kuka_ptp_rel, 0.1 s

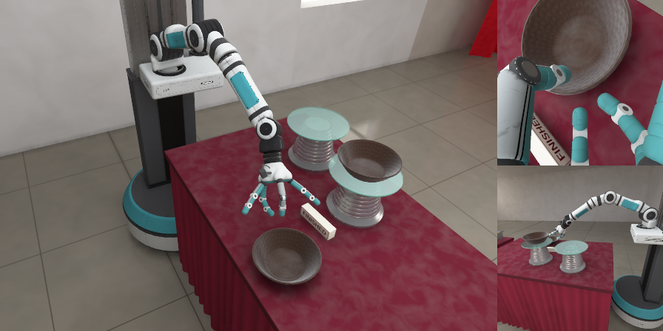R joints -9 60 62 136 -24 58, 911 64 115, 67 -18 -72, -71 15 -69, 41, tips 0 -28 147, 112 -36 129, 17 23 146, -17 23 146, -113 -36 129. Torso joints 625. Base. Camera 1575 -421 945, -68 38 -63, 45 89 5

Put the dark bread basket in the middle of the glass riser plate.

PTP_REL {A1 -0.05, A2 1.00, A3 -1.59, A4 1.45, A5 -1.08, A6 -0.68}
GRIP(40.9)
